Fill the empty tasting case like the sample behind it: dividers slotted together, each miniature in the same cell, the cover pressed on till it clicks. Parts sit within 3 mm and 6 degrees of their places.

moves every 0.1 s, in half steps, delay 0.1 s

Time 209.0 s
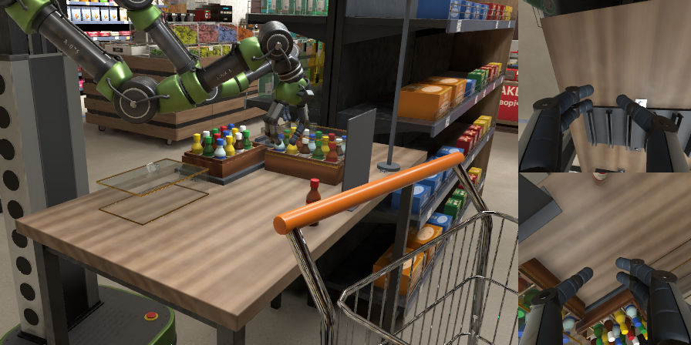C519 R520572525486599491413484453032t500475645i512524646m488524646e432550524 L534592682488599510574516434032t500526645i512476647m488476647e454561651

R547508378500528500500
R546512380500526500500
R544514383500526500500
R541518389500524500500
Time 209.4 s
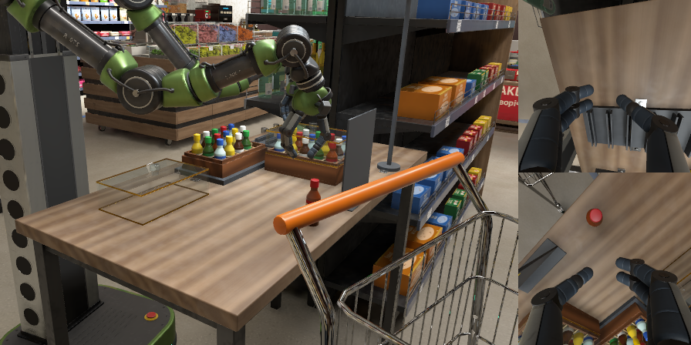C519 R530575501484599495406483470032t500475645i512524646m488524646e439539512 L534592681488599510574516434032t500526645i512476647m488476647e454561651

R532522413500520500500
R520524441500514498500
R508518471
hold
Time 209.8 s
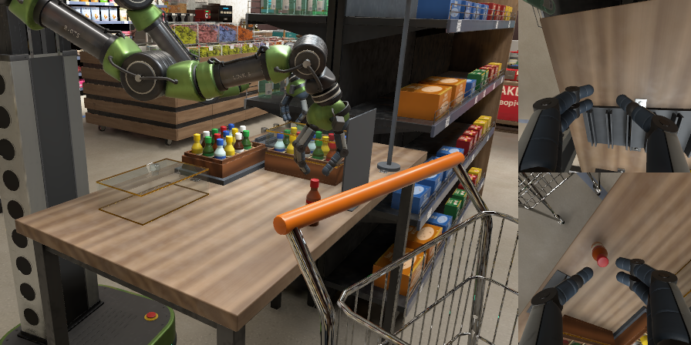C519 R534578489483598497404483479032t500475645i512524646m488524646e443533506 L534592681488599510574516434032t500526645i512476647m488476647e454561651

hold
hold
hold
hold
R500524500500500502500t500503500i500497500m500496500
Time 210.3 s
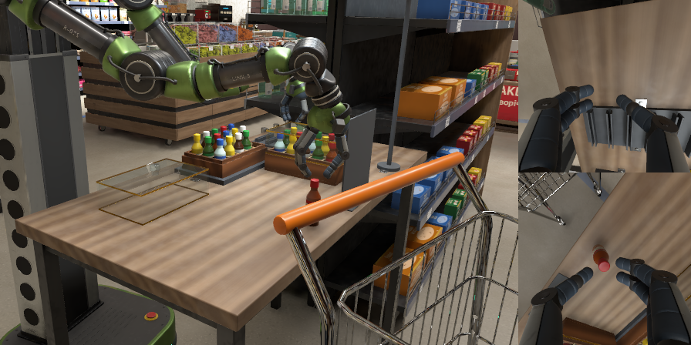C519 R535579488484599496404483479032t500475645i512524646m488524646e443532506 L534592682488599510574516434032t500526645i512476647m488476647e454561651

R500548500500498502500t500504500i500496500m500495500
R500554500t500504500
R498540500t500504500i500496500m500495500
R496520499t500504500i500496500m500495500
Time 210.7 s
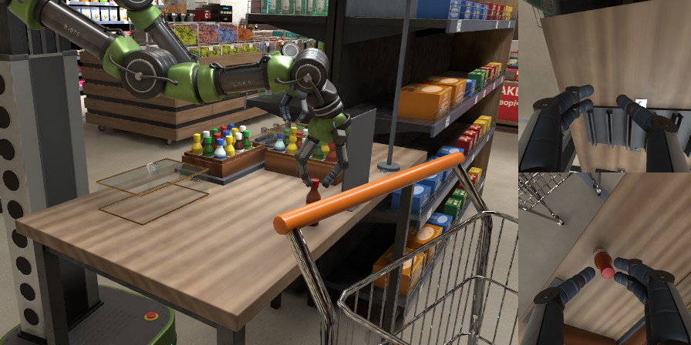C519 R535586488482598496404482479025t500478645i512521646m488520646e443532506 L534592682488599510574516434032t500526645i512476647m488476647e454561651

Rt500504500m500495500
R496500499t500504500i500496500m500495500
Rt500504500i500496500m500495500
Rt500504500m500495500
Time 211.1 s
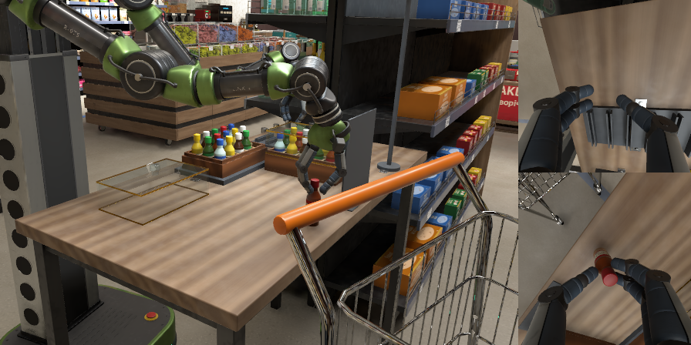C519 R535588488483598496404482479015t500483645i512517646m488515647e443532506 L534592682488599510574516434032t500526645i512476647m488476647e454561651

R498494500t500504501i500496501
R496480501t500504501i500496501m500499500
R496456501t500499500i500496500
R494424503t500508496i500495497m500492497
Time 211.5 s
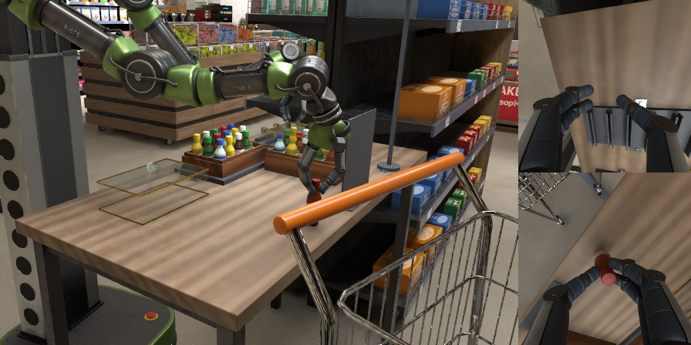C519 R535588489483598496404482479008t500487646i512513647m488511647e443532506 L534593682488599510574516434032t500526645i512476647m488476647e454561651

R493394511500498500500t500513494i500492496m500489496
R489378524500496500500t500512494m500491496
R483376539500492500500t500512495i500492497m500490496
R476388560500488500500i500491496
